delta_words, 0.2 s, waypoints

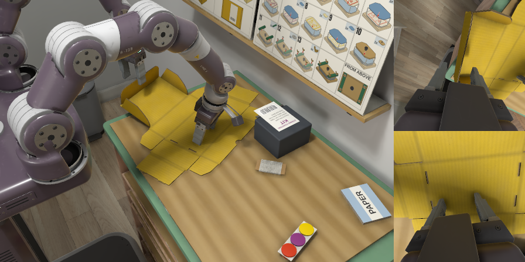R -25 787 873, -24 96 14, 51 0 86, 71. L -243 688 1041, 0 100 0, 81 0 -59, 58. Base. Camera 814, -4 67 74, 100 6 0

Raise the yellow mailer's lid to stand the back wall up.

R left 1 down 7 tipaway 0 open 1 L left 1 down 31 away 2 tipaway 0 close 4 B500500500
